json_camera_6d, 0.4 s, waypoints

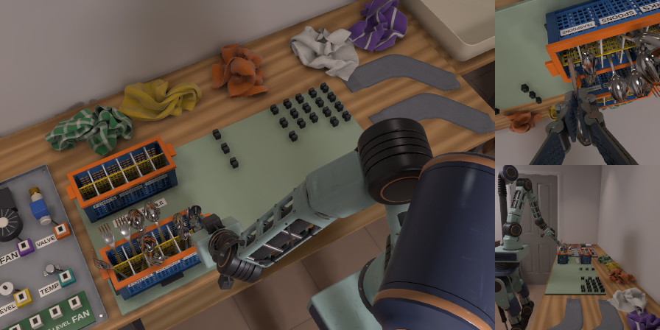R -107 132 1176, -34 -13 93, -88 40 -27, 4. Base. Camera 2134, 2 -51 -86
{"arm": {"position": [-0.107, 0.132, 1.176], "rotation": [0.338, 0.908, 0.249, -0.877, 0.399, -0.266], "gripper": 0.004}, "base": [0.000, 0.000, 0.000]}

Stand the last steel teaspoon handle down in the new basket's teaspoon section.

{"arm": {"position": [-0.107, 0.164, 1.226], "rotation": [0.338, 0.908, 0.249, -0.877, 0.400, -0.266], "gripper": 0.001}, "base": [0.000, 0.000, 0.000]}
